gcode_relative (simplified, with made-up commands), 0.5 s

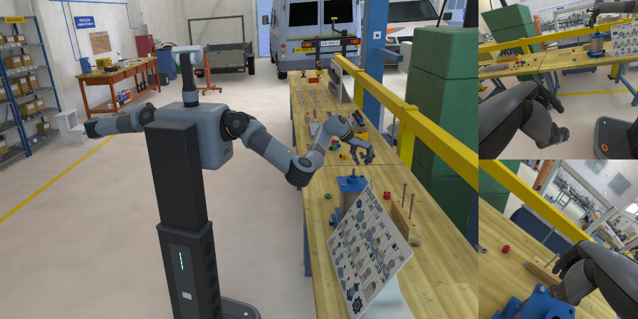R 375 -637 296, 4 -9 -100, 32 -94 10, 19, tips 17 29 123, 25 65 124, 6 64 124, -13 40 66. L 335 381 283, -33 -27 -91, -65 76 0, 15, tips 17 -24 124, 25 -69 125, 6 -44 75, -13 -40 67. Base. Camera -1135 -792 933, 83 41 -38, 42 -90 -7

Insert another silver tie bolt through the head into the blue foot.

T1 G91 G1 X0.1 Y0.3 Z13.5
T2 G91 G1 X0.0 Y0.0 Z0.0 A0.0 B0.0 C0.0 S15.7
